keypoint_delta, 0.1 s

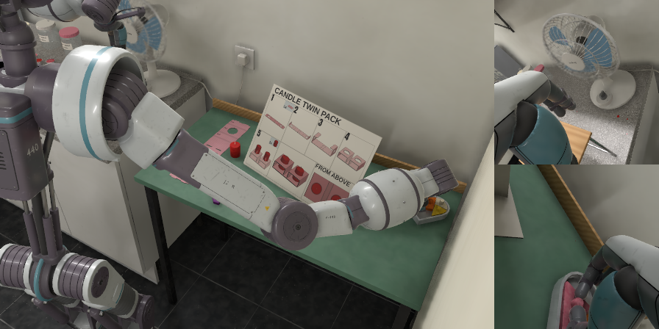R 531 1086 1043, 21 98 1, 4 -2 100, 2, tips 24 40 134, 27 71 135, 9 55 84. L -400 724 1334, 0 100 0, 28 0 -96, 119, tips 21 14 152, 30 -130 154, 6 -130 154. Base. Camera 1911, 0 66 75, 100 1 0

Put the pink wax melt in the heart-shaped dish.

R499503499501500505500500496t501503499i500497498m500500500 L500500500i500500500m500500500
